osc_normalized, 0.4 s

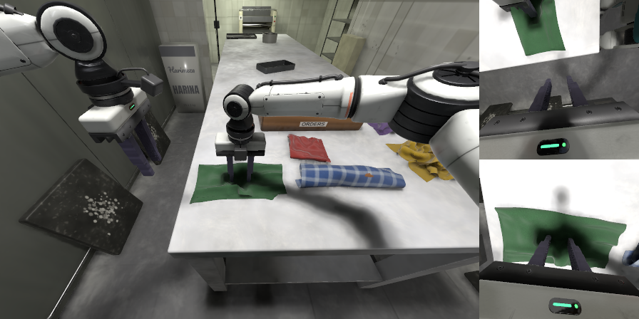R 484 -3 14, 0 0 -100, 1 -100 0, 44. L 427 220 139, 0 0 -100, -100 0 0, 40. Base. Head 0 45. Camera 151 0 428, 71 0 -71, 0 -100 0

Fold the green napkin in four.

[0.010, -0.004, 0.046, 0.000, 0.000, 0.000, -0.19, 0.000, 0.000, 0.000, 0.000, 0.000, 0.000, 0.37, 0.000, 0.000, 0.000, 0.000, 0.000]
